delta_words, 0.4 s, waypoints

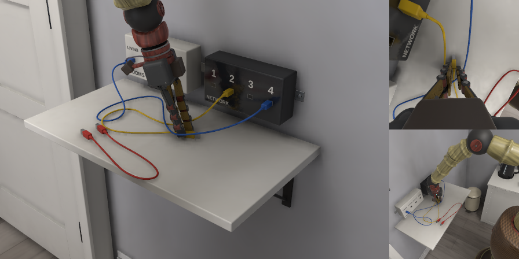R -33 558 1027, 27 96 -6, -23 0 -97, 11. Camera 582, 0 48 88, 100 0 0

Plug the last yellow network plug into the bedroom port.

R left 12 up 70 away 10 tipaway 7 ccw 6 tipleft 8 close 11
